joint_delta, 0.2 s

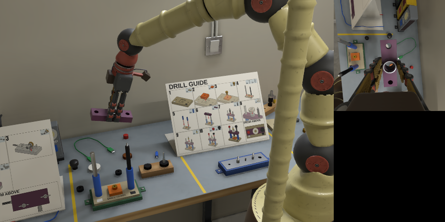R joints -41 6 25 83 0 44 -44, 540 444 251, 27 23 -93, 96 -12 25, 41. Torso joints 178. Base. Camera -503 656 765, 83 -33 -44, -39 -92 -3

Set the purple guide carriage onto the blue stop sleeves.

R459477494516503527537490 B500500500
